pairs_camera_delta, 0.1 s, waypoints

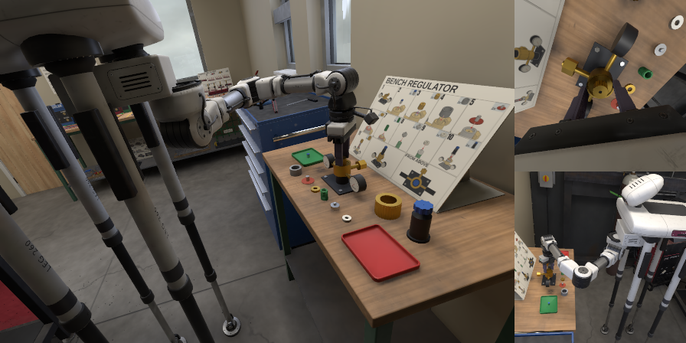R 261 -42 731, 17 87 46, -58 46 -67, 45. Base. Camera 1282, -17 -87 -46

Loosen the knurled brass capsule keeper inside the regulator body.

position x=+0 y=+0 z=+0 rotation rx=-0.1 ry=-0.2 rz=-0.1 grip=-40 | base forward=+0 left=+0 turn_left=+0.0
